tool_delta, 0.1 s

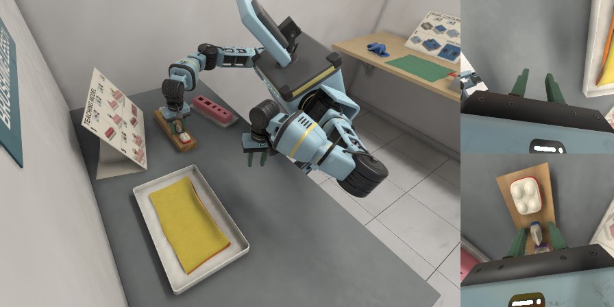R -209 699 863, -1 100 1, -83 -1 -56, 42. L 116 618 592, -1 100 0, -99 -1 -11, 35. Base. Camera 751, 3 70 72, 100 -4 0

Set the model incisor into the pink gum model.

R500500500500500500500 L500500500 B500500500
